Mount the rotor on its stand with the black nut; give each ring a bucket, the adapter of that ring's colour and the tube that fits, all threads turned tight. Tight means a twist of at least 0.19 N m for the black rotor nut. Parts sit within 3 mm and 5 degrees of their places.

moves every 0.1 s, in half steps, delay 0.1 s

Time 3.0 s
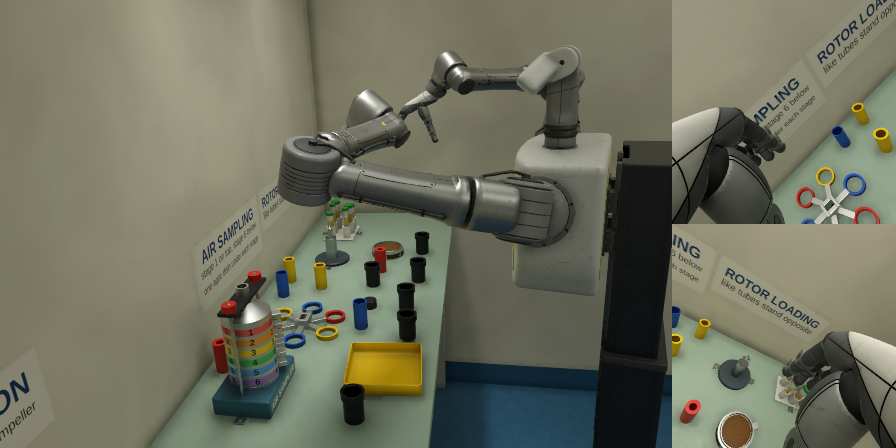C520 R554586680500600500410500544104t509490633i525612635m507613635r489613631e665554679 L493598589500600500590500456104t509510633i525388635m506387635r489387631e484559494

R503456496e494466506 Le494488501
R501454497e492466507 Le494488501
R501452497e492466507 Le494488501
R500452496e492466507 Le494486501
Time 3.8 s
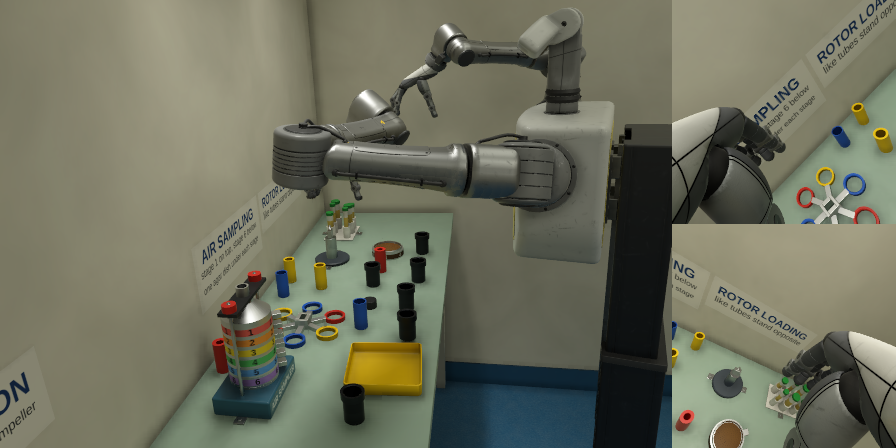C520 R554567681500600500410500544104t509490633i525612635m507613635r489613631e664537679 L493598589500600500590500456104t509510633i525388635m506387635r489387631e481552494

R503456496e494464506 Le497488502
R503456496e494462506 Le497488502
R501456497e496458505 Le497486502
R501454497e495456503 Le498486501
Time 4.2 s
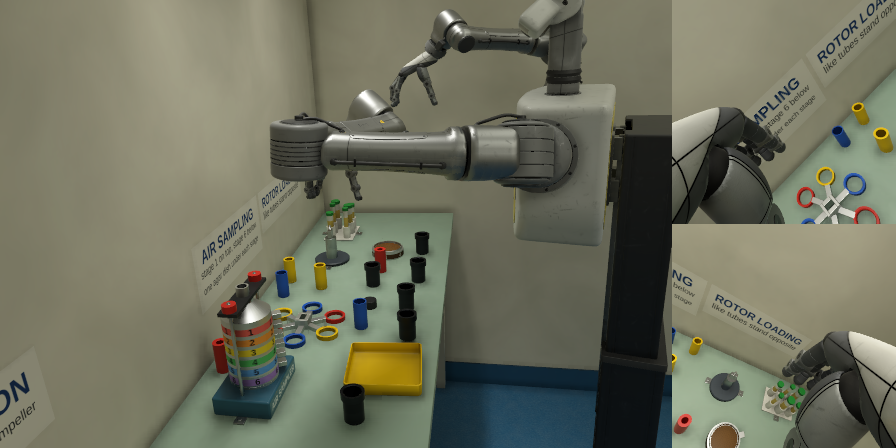C520 R554558681500600500410500544104t509490633i525612635m507613635r489613631e664528679 L493598589500600500590500456104t509510633i525388635m506387635r489387631e481549494

R502456495e495462503 Le498488501
R502458495e494468506 Le498490501
R503462496e494468506 Le498488501
R503466498e496462505 Le500486500
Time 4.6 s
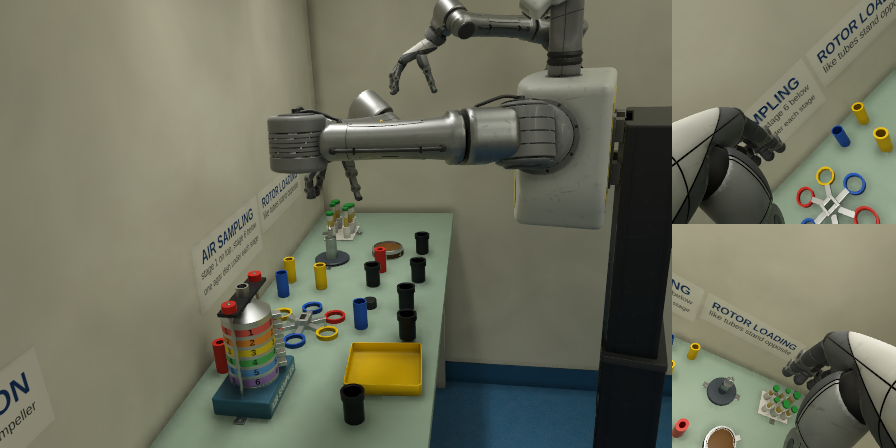C520 R554549680500600500410500544104t509490633i525612635m507613635r489613631e664519679 L493598588500600500590500456104t509510633i525388635m506387635r489387631e480547495

R503468496e497464504 Le500488500
R503470496e496474505 Le500492500
R503474496e494484506 L500498496e500494500
R501476497e492490507 L500496496e500494500
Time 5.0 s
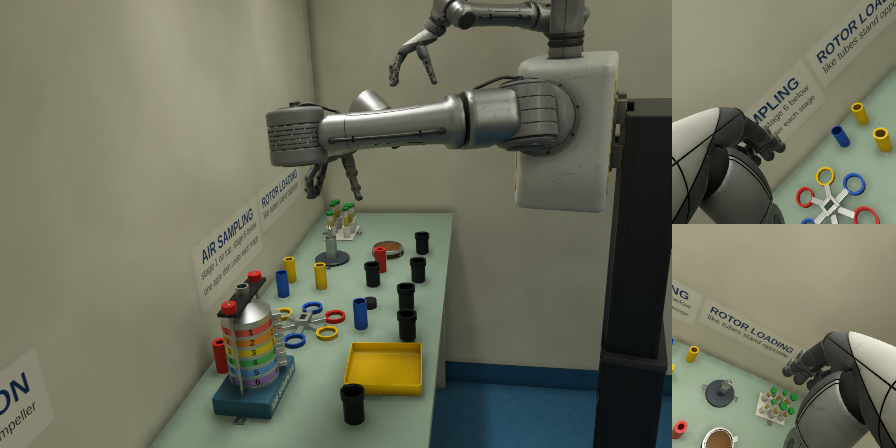C520 R554543680500600500410500544104t509490633i525612635m507613635r489613631e665511679 L494598588500600500590500456104t509510633i525388635m506387635r489387631e480544495

R501480497e492492507 Le500494500
R503484496e494496506
R503488496e494498506
hold
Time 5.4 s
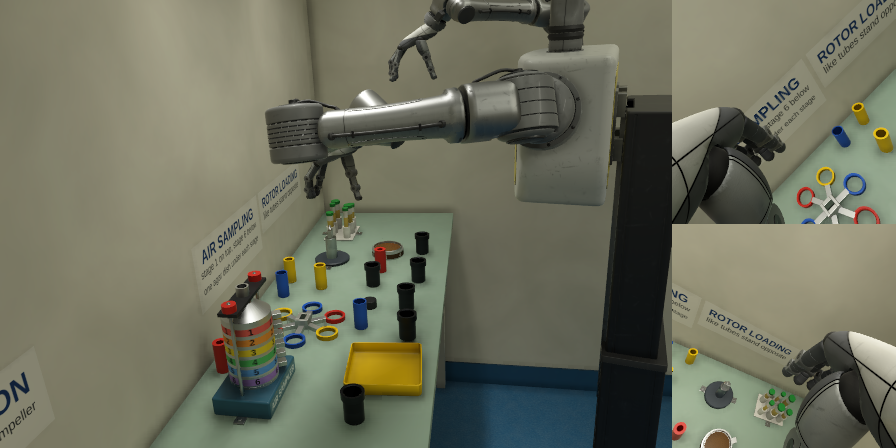C520 R554540681500600500410500544104t509490633i525612635m507613635r489613631e665507679 L493598588500600500590500456104t509510633i525388635m506387635r489387631e480543495

hold
hold
hold
B500499500
B502494500
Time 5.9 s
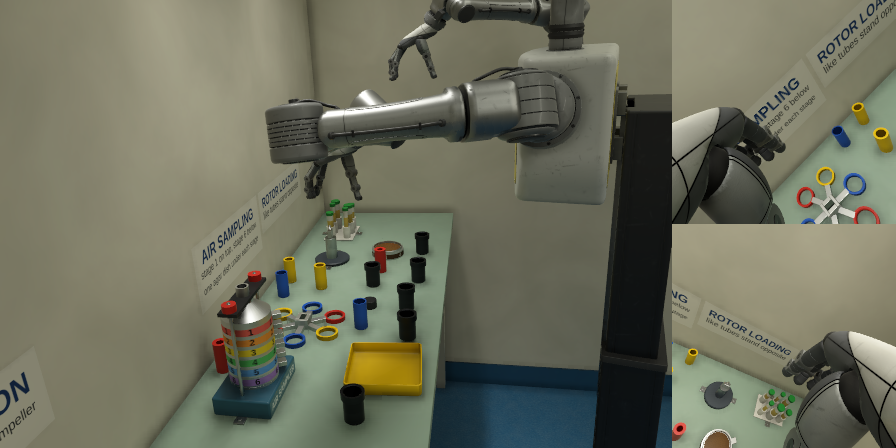C520 R554540681500600500410500544104t509490633i525612635m507613635r489613631e665507679 L493598588500600500590500456104t509510633i525388635m506387635r489387631e480542495

B505486500
B508475500
B511465500
B514456500
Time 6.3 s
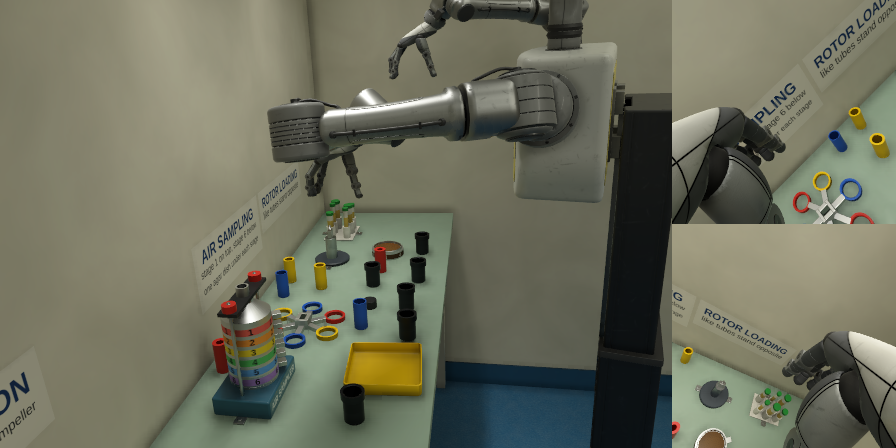C520 R555539686500600500410500544104t509490633i525612635m507613635r489613631e666507684 L494598594500600500590500456104t509510633i525388635m506387635r489387631e481542500

B517450500
B519444500
B520441500
B520438500
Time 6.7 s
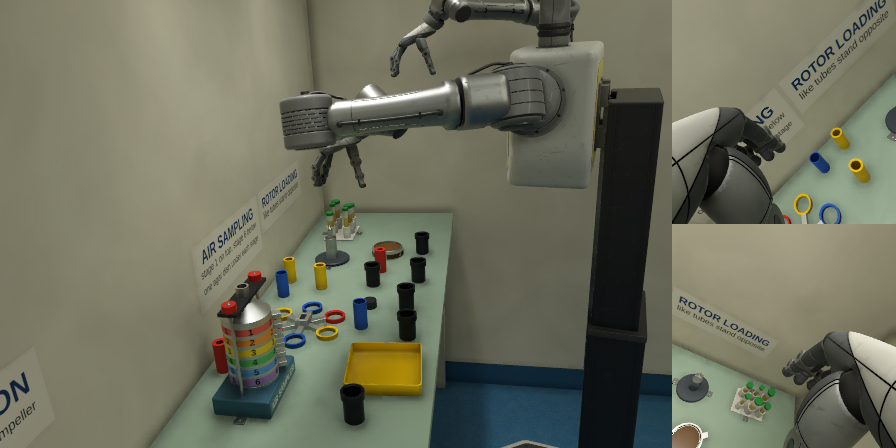C520 R558540710500600500410500544104t509490633i525612635m507613635r489613631e668507705 L497598618500600500590500456104t509510633i525388635m506387635r489387631e484542521

B520438500
B520439500
B519442500
B518446500
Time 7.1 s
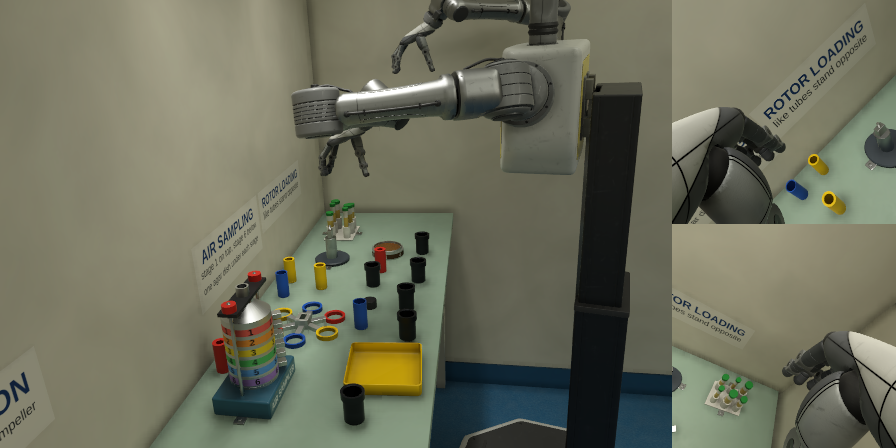C520 R562540737500600500410500544104t509490633i525612635m507613635r489613631e672507732 L501598645500600500590500456104t509510633i525388635m506387635r489387631e488542548

B515453500
B513461500
B510470500
B507480500
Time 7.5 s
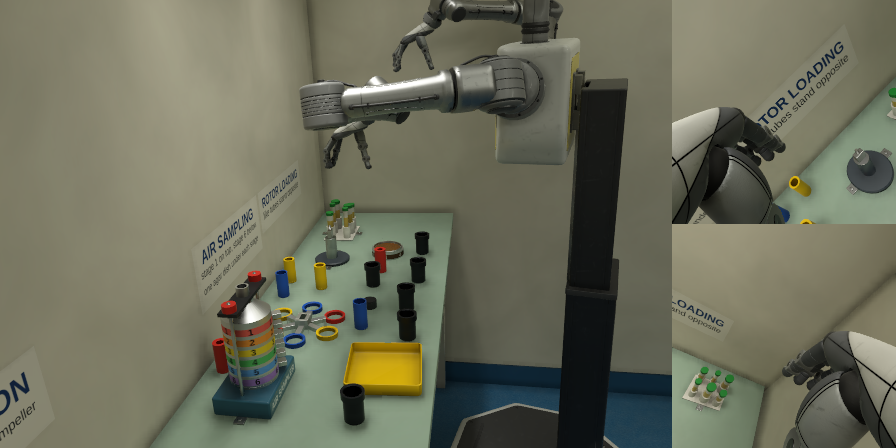C520 R565540757500600499410500544104t509490633i525612635m507613635r489613631e675507753 L504598665500600500590500456104t509510633i525388635m506387635r489387631e491542568

B503490500
hold
hold
hold
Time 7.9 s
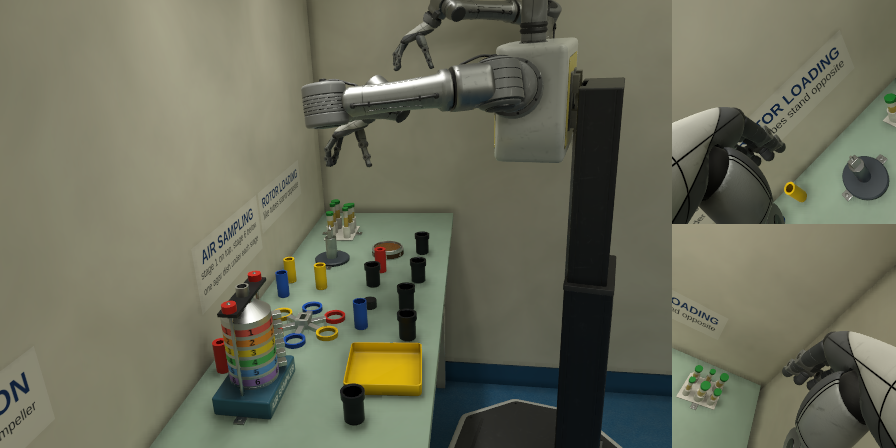C520 R565540760500600500410500544104t509490633i525612635m507613635r489613631e676507759 L504598668500600500590500456104t509510633i525388635m506387635r489387631e492542574

hold
hold
hold
R503498496 Lr500504501
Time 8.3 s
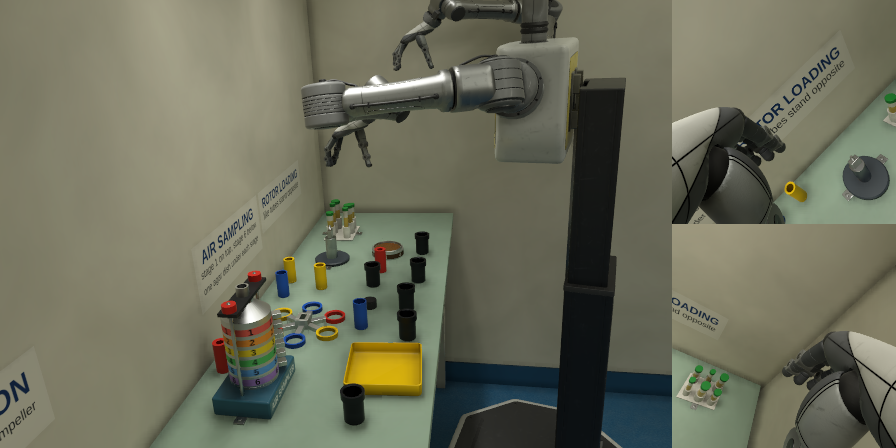C520 R565540760500600500410500544104t509490633i525612635m507613635r489613631e676507758 L504598668500600500590500456104t509510633i525388635m506387635r489387631e492542574

Lr499525498
Li501500500r499561478
Lr500563450
Lr502538445
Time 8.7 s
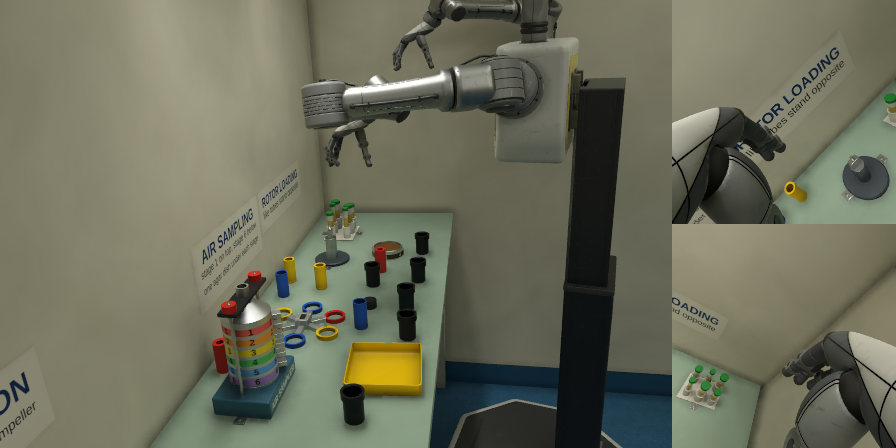C520 R565540760500600500410500544104t509490633i525612635m507613635r489613631e676507759 L504598668500600500590500456104t509510633i525388635m506387635r487434621e492542574

Lr502510463
hold
Lr500500496
L500502491t501496501i500503501m500502500
